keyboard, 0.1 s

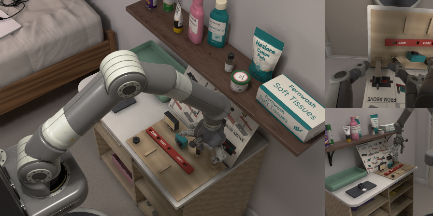R 169 1234 835, 0 100 0, -60 0 80, 48, tips 0 -37 176, 30 124 157, 0 35 178, -30 124 157. Camera 1371, 0 76 65, 100 0 0

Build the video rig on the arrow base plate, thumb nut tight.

> d5 f4 w4 x11
